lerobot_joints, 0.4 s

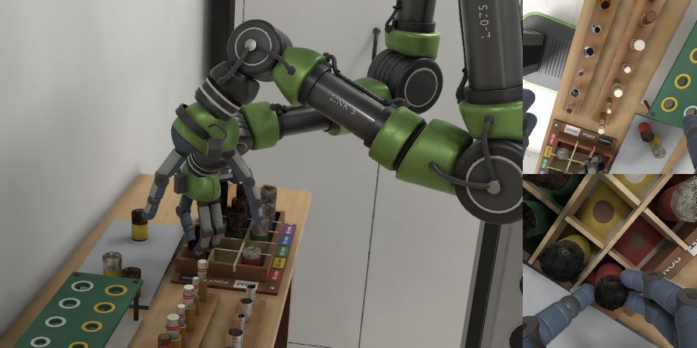R joints -34 -5 91 -40 -81 -95, 417 -76 53, 0 0 -100, -69 72 0, 22, tips 0 -21 145, 12 18 146, -12 19 146. L joints -20 -22 134 -22 -79 -147, 360 162 222, 0 0 -100, 96 26 0, 126, tips 0 75 145, 12 -74 147, -12 -74 147. Torso joints 820. Base. Camera 160 1187 675, 11 -93 -36, -99 -14 5
{"right_j1.pos": -34.3, "right_j2.pos": -4.8, "right_j3.pos": 91.2, "right_j4.pos": -40.0, "right_j5.pos": -80.9, "right_j6.pos": -95.0, "right_grip.pos": 17, "right_thumb_x.pos": 0.0, "right_thumb_y.pos": -20.7, "right_thumb_z.pos": 145.0, "right_index_x.pos": 11.5, "right_index_y.pos": 17.7, "right_index_z.pos": 146.1, "right_middle_x.pos": -11.5, "right_middle_y.pos": 18.7, "right_middle_z.pos": 146.4, "left_j1.pos": -20.3, "left_j2.pos": -21.9, "left_j3.pos": 134.4, "left_j4.pos": -22.3, "left_j5.pos": -79.2, "left_j6.pos": -146.9, "left_grip.pos": 100, "left_thumb_x.pos": 0.0, "left_thumb_y.pos": 75.2, "left_thumb_z.pos": 145.4, "left_index_x.pos": 11.5, "left_index_y.pos": -74.1, "left_index_z.pos": 146.5, "left_middle_x.pos": -11.5, "left_middle_y.pos": -74.1, "left_middle_z.pos": 146.5, "t1.pos": 820.5, "forward.pos": 0.0, "left.pos": 0.0, "turn_left.pos": 0.0}

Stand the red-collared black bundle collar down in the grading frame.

{"right_j1.pos": -34.2, "right_j2.pos": -4.7, "right_j3.pos": 90.5, "right_j4.pos": -40.1, "right_j5.pos": -80.3, "right_j6.pos": -94.6, "right_grip.pos": 5, "right_thumb_x.pos": 0.0, "right_thumb_y.pos": -12.8, "right_thumb_z.pos": 142.9, "right_index_x.pos": 11.5, "right_index_y.pos": 11.7, "right_index_z.pos": 144.1, "right_middle_x.pos": -11.5, "right_middle_y.pos": 10.5, "right_middle_z.pos": 144.2, "left_j1.pos": -20.2, "left_j2.pos": -21.9, "left_j3.pos": 134.4, "left_j4.pos": -22.3, "left_j5.pos": -79.2, "left_j6.pos": -146.9, "left_grip.pos": 100, "left_thumb_x.pos": 0.0, "left_thumb_y.pos": 75.2, "left_thumb_z.pos": 145.4, "left_index_x.pos": 11.5, "left_index_y.pos": -74.1, "left_index_z.pos": 146.5, "left_middle_x.pos": -11.5, "left_middle_y.pos": -74.1, "left_middle_z.pos": 146.5, "t1.pos": 820.5, "forward.pos": 0.0, "left.pos": 0.0, "turn_left.pos": 0.0}
